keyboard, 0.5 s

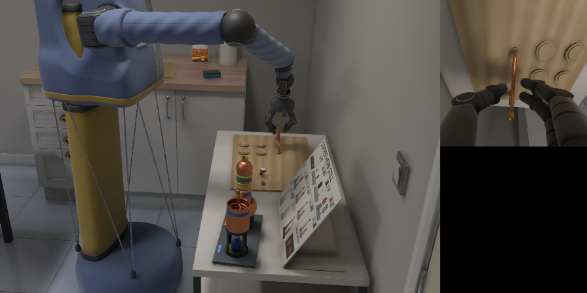R 282 887 2040, 1 96 28, -100 0 5, 24, tips 0 -24 176, 15 23 178, -15 22 178. Base. Camera 994, 1 43 90, 100 -2 0

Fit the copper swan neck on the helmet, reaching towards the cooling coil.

> f27
